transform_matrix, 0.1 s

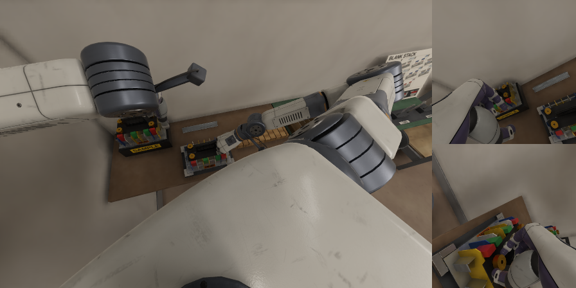R 335 -259 107, 37 -1 -93, 7 100 2, 15, tips 16 25 124, 16 65 125, 6 45 62, -10 43 56, -22 42 51. L 392 -81 418, 0 0 -100, -97 24 0, 15, tips 15 -26 124, 15 -68 126, 7 -44 74, -10 -40 66, -22 -39 59. Base. Head -38 61. Camera 102 -40 735, 38 -30 -87, -61 -79 0
right matrix: -0.927 0.070 0.370 0.335 0.072 0.997 -0.009 -0.259 -0.369 0.018 -0.929 0.107; gripper: 0.015; thumb: 0.016 0.025 0.124; index: 0.016 0.065 0.125; middle: 0.006 0.045 0.062; ring: -0.010 0.043 0.056; little: -0.022 0.042 0.051
left matrix: -0.238 -0.971 0.004 0.392 -0.971 0.238 0.000 -0.081 -0.001 -0.004 -1.000 0.418; gripper: 0.015; thumb: 0.015 -0.026 0.124; index: 0.015 -0.068 0.126; middle: 0.007 -0.044 0.074; ring: -0.010 -0.040 0.066; little: -0.022 -0.039 0.059
base: 0.000 0.000 0.000
head: -0.657 1.064

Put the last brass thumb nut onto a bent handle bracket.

right matrix: -0.927 0.070 0.369 0.336 0.072 0.997 -0.009 -0.259 -0.369 0.018 -0.929 0.106; gripper: 0.018; thumb: 0.016 0.024 0.124; index: 0.015 0.069 0.125; middle: 0.006 0.044 0.063; ring: -0.011 0.042 0.056
left index: 0.015 -0.067 0.125; middle: 0.006 -0.043 0.074; little: -0.021 -0.039 0.059
